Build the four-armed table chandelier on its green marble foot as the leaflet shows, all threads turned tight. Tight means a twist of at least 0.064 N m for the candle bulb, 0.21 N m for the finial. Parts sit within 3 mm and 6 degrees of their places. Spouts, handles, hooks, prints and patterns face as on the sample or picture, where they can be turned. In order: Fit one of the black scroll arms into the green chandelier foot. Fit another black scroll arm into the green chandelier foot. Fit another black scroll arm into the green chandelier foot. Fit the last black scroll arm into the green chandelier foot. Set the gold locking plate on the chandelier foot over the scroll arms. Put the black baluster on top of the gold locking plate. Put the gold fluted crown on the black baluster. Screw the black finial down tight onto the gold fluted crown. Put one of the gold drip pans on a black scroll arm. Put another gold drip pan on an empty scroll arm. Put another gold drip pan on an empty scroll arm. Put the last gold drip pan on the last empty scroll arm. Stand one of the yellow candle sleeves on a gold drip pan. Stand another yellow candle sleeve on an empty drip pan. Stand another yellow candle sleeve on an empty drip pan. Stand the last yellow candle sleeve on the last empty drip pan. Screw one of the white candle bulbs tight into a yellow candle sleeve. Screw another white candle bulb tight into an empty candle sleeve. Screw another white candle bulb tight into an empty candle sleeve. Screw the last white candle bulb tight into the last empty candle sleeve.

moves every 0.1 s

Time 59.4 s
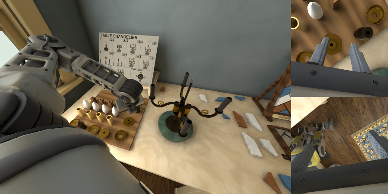C544 R612521214500600500581500442110e598500152 L478604329479590539588500547043e425530329 E536544

L492535492506498502500
L496523496502499501500e507517502
L499511499e501511499
hold
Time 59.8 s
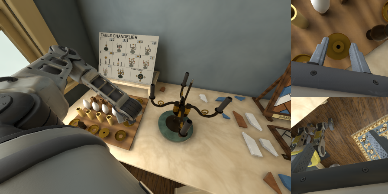C544 R612521214500600500581500442110e598499152 L476615326476587543587500549043e430537330 E536544

hold
hold
L500508501500500500500
L500516501501500501500
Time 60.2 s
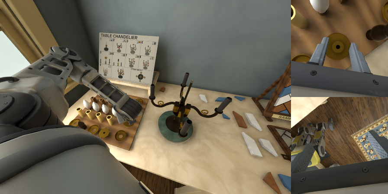C544 R612521214500600500581500442110e598500152 L476617327476587543587500549043e430538331 E536544

L500517500e503515500
L500513500
L500507500
hold
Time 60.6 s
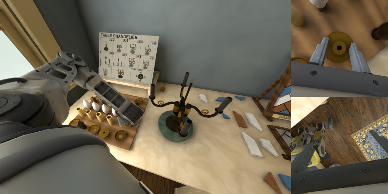C544 R612521214500600500581500442110e598499152 L476622327475586544587500549043e431543331 E536544

hold
L500500500
hold
hold
hold
L499500500
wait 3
